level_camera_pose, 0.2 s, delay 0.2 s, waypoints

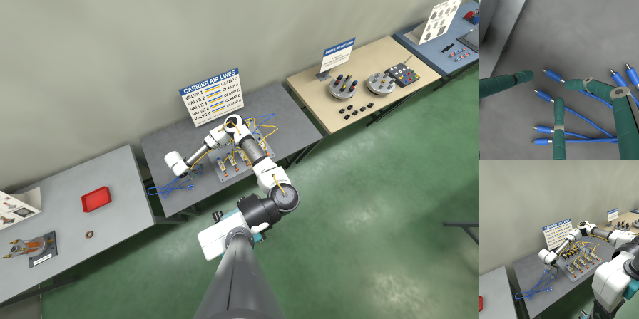R -301 1081 324, 14 99 8, -86 16 -49, 40, tips 0 -47 200, 14 8 202, -14 8 202. Base. Head -28 69. Camera 1141, 0 93 36, 100 0 0
R425770331514599508414516451040t500500500i500500500m500500500 B500500500 E500500

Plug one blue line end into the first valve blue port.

R425775330520597513418524448041 E501500
